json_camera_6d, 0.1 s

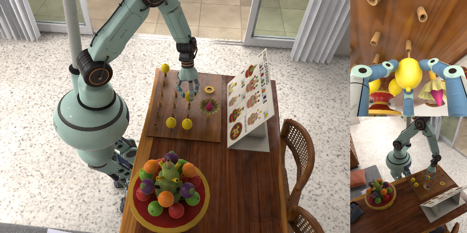R 70 -100 1544, 8 88 46, 94 9 -33, 40, tips 0 -27 146, 24 14 146, -25 14 146. Base. Camera 1997, 1 -64 -77
{"arm": {"position": [0.070, -0.100, 1.544], "rotation": [0.329, -0.463, 0.823, 0.941, 0.089, -0.326], "gripper": 0.040, "thumb": [0.000, -0.027, 0.146], "index": [0.024, 0.014, 0.146], "middle": [-0.025, 0.014, 0.146]}, "base": [0.000, 0.000, 0.000]}

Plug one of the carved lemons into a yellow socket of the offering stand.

{"arm": {"position": [0.069, -0.107, 1.516], "rotation": [0.324, -0.451, 0.832, 0.944, 0.093, -0.317], "gripper": 0.025, "thumb": [0.000, -0.011, 0.139], "index": [0.003, 0.002, 0.136], "middle": [-0.005, 0.002, 0.136]}, "base": [0.000, 0.000, 0.000]}
